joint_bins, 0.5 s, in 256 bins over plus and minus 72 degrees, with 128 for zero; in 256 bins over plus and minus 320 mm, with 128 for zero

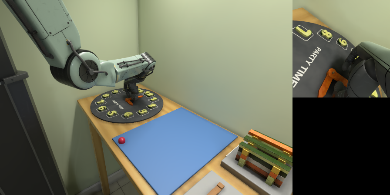R joints -76 15 73 36 -73 -72, 87 530 880, -1 2 -100, -78 63 2, 20, tips 22 29 128, 23 84 130, 8 53 89, -13 48 80. Torso joints 827. Base. Camera 415 -185 1270, -28 85 -44, 95 32 0

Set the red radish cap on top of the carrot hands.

128 124 140 125 123 137 46 128 128 128 128 128 128 128 128 128 128 128 128 128 128 128 128
